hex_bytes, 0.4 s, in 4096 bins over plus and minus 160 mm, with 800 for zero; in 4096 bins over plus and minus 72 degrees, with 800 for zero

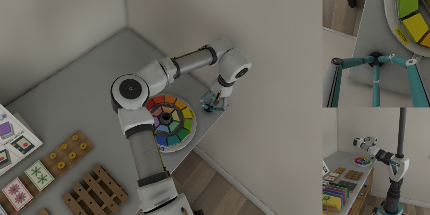R 277 794 426, 0 100 0, -58 0 81, 10, tips 0 -12 198, 10 6 198, -10 6 198. Base. Camera 818, 7 88 46, 100 -7 0

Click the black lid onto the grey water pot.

981876580800800800FFF800800800800800800800800800800800800
